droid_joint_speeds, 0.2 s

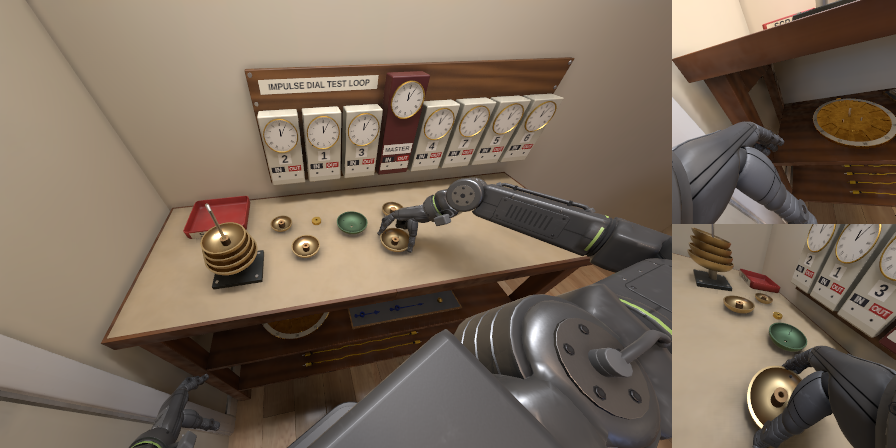R joints 103 111 -113 120 102 -48 -5, 362 -397 869, -6 30 -95, 98 22 0, 74, tips 13 -4 105, 20 85 106, 5 80 105, -8 34 49, -18 33 45. L joints -28 21 -8 133 20 -59 31, 335 139 706, 1 -43 -90, -100 -5 1, 81, tips 13 10 103, 18 -89 104, 3 -89 105, -11 -90 102, -24 -88 86. Torso joints 639. Base. Head -33 44. Camera 119 -46 1313, 60 -39 -70, -55 -83 0

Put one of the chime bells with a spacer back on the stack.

[0.01, 0.01, 0.04, 0.01, 0.01, -0.05, 0.01, 0.27, 0.000, 0.000, 0.000, 0.000, 0.000, 0.000, 0.000, 0.000, 0.000, 0.000, 0.000, 0.000, 0.000, 0.000, 0.000, 0.00, 0.00, 0.00, 0.00, 0.00, 0.00, 0.00, 0.00, 0.000, 0.000, 0.000, 0.000, 0.000, 0.000, 0.000, 0.000, 0.000, 0.000, 0.000, 0.000, 0.000, 0.000, 0.000, 0.000, 0.000, 0.000, 0.00, 0.00, 0.00]
